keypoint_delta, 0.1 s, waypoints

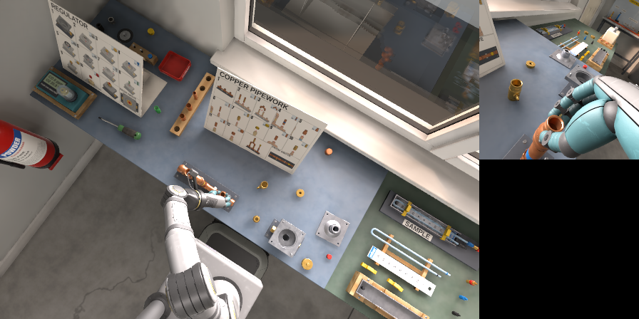R -45 1016 74, 17 93 31, 90 -2 -43, 15, tips 14 26 104, 18 54 105, 3 53 105. Base. Camera 1176, 2 98 19, 100 -2 0

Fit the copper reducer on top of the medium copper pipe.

R500510500513499493487500506t499504499i500498500m500499499 B500499500
